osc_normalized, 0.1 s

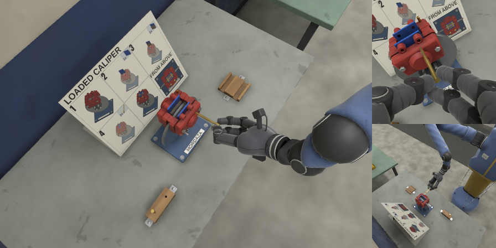R 759 -218 226, 78 4 -63, -27 -88 -40, 0, tips 0 -11 176, 15 12 178, -15 2 175. Base. Camera 636 43 926, 27 -27 -92, -73 -68 -1

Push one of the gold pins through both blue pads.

[0.029, 0.007, 0.003, -0.005, -0.001, -0.010, 0.99, 0.000, 0.000, 0.000, 0.000, 0.000, 0.000, 0.000, 0.000, 0.000, 0.000, 0.000, 0.000]
